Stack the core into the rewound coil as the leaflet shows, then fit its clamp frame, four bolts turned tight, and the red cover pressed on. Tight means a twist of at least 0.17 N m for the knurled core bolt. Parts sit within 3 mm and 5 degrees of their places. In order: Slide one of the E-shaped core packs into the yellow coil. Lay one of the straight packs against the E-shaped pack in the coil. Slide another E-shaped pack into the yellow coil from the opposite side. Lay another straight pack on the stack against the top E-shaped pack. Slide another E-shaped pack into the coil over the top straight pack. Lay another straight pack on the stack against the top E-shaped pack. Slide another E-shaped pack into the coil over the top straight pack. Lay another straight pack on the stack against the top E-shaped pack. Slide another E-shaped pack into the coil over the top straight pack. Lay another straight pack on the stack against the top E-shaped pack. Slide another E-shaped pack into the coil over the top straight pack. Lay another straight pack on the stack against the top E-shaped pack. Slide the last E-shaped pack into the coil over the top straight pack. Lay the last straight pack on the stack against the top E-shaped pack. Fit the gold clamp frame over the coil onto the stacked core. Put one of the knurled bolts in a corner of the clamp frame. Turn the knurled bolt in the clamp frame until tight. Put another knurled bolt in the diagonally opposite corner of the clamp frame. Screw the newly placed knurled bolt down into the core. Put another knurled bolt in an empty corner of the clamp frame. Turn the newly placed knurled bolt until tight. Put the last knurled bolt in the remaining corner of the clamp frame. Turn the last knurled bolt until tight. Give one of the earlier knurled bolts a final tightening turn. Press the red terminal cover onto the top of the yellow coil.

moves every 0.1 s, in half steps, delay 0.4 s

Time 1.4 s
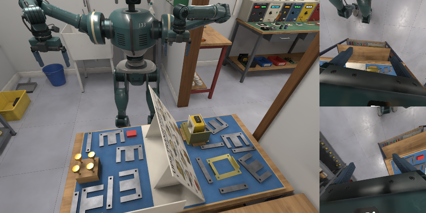C542 R379601432500600501600500505110e340546495 L528600475500600500600500506110e591553516

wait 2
L502500499500496500500
L502500499500492500500
L503498498499486503500
L505498497500480504500e503504512
L507498496500474504500
L507498493499468506500e502504515
L509498492499464506500e504506517
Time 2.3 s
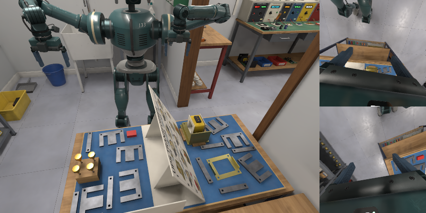C542 R379601432500600501600500505110e340546495 L529600475500600500599500512110e591554516

L509498492500458507500e505508518
L511500491501454509500e505512518
L511500491502450511500e506514520
L512498490503446512500e506518520
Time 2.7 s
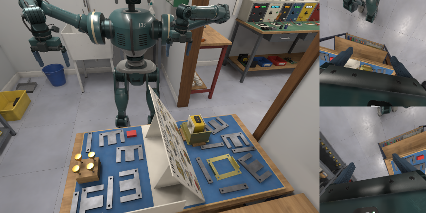C542 R379601432500600501600500505110e340546495 L531599474496600499594504534110e592555519

L511498488504440514500e506518520
L511500488507438515500e505518518
L512500485508436516500e507524519
L511502484509434518500e506526517
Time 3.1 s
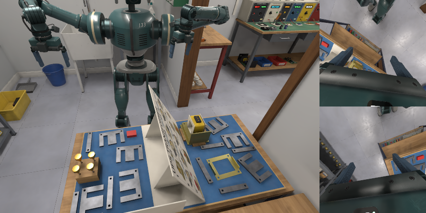C542 R379601432500600501600500505110e339546495 L533599472488599498574510567110e593558524

L510502482512432519500e505524511
L508504483513430520500e506530513
L505504482516428521500e506532510
L504504481519430523500e505530504
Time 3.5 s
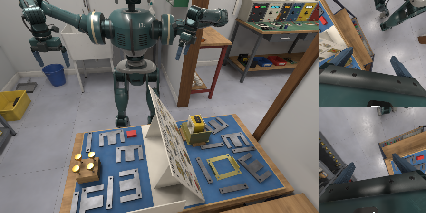C542 R379601432500600501600500505110e339546495 L535599469478597495533512594110e594563528

L502506477522430524500e504532495
L499508477525430524500e505534492
L497508476529430524500e504532488
L496508474531432523500e505526485
